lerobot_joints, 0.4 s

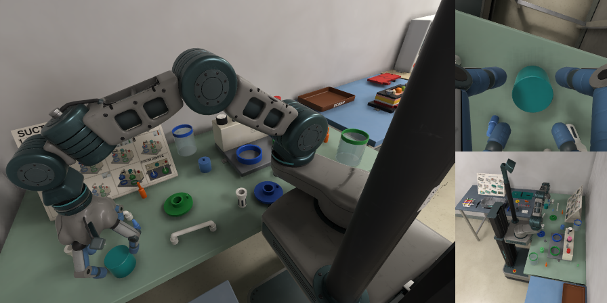R joints -17 -70 45 66 0 69 25, 242 540 87, 0 -1 -100, 46 89 0, 82, tips 0 -50 157, 50 0 157, 0 50 157, -50 0 157. Torso joints 588. Base. Camera -130 376 534, 75 -30 -59, -43 -90 -9
{"j1.pos": -17.3, "j2.pos": -70.0, "j3.pos": 45.2, "j4.pos": 65.9, "j5.pos": 0.3, "j6.pos": 69.2, "j7.pos": 24.5, "grip.pos": 51, "thumb_x.pos": 0.0, "thumb_y.pos": -50.5, "thumb_z.pos": 157.1, "index_x.pos": 50.2, "index_y.pos": 0.0, "index_z.pos": 157.3, "middle_x.pos": 0.0, "middle_y.pos": 50.3, "middle_z.pos": 157.1, "ring_x.pos": -49.9, "ring_y.pos": 0.0, "ring_z.pos": 157.1, "t1.pos": 587.5, "forward.pos": 0.0, "left.pos": 0.0, "turn_left.pos": 0.0}

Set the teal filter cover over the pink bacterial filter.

{"j1.pos": -17.3, "j2.pos": -70.1, "j3.pos": 45.3, "j4.pos": 66.3, "j5.pos": 0.3, "j6.pos": 68.4, "j7.pos": 24.6, "grip.pos": 51, "thumb_x.pos": 0.0, "thumb_y.pos": -51.2, "thumb_z.pos": 156.9, "index_x.pos": 50.3, "index_y.pos": 0.0, "index_z.pos": 157.4, "middle_x.pos": 0.0, "middle_y.pos": 50.6, "middle_z.pos": 157.0, "ring_x.pos": -50.1, "ring_y.pos": 0.0, "ring_z.pos": 157.0, "t1.pos": 586.6, "forward.pos": 0.0, "left.pos": 0.0, "turn_left.pos": 0.0}
